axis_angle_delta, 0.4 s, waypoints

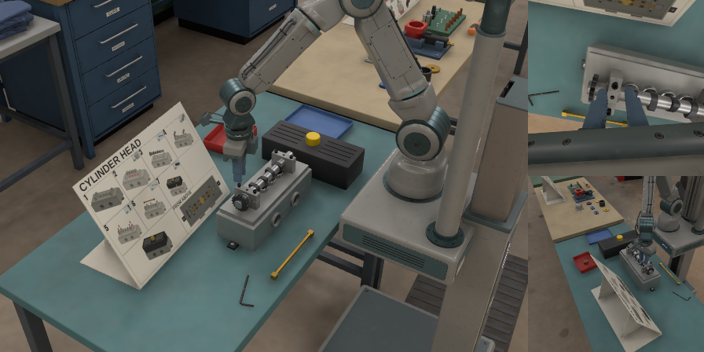R 433 283 183, 0 1 -100, 31 -95 0, 22. Camera -289 1296 1144, 43 -66 -61, -84 -54 0

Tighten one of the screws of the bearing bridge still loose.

position: 0.0 0.3 -0.8; rotation: 0.00 -0.02 1.00 11.4; gripper: 2.1
